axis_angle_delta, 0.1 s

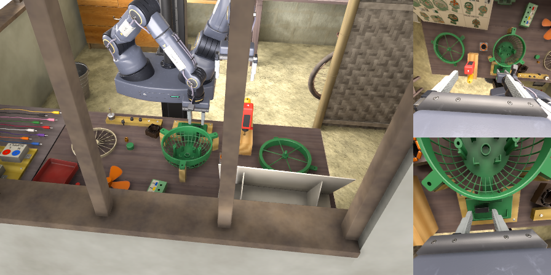R 294 173 82, 0 0 -100, 0 -100 0, 45. L 407 324 401, 0 0 -100, 0 -100 0, 110. Base. Camera 1465 325 1085, -73 -7 -68, -10 99 1

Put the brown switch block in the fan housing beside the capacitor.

right position: 1.0 -1.2 3.5; rotation: -0.19 -0.91 -0.36 0.8; gripper: 8.5
left position: 0.0 0.0 0.0; rotation: 0.65 -0.76 0.01 0.1
